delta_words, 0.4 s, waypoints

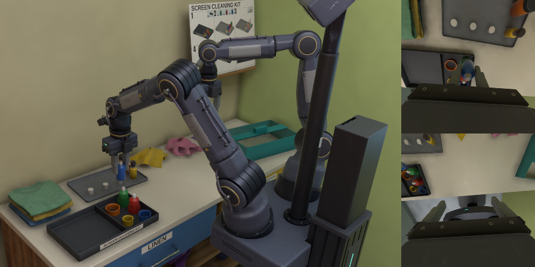R 50 562 1393, 0 100 0, 69 0 72, 110. L -220 723 1266, 0 100 0, 69 0 73, 30. Base. Camera 854, 3 41 91, 100 -7 0

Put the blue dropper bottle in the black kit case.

R right 0 tipaway 0 L right 85 down 12 near 90 tipaway 0 close 6 B500500500
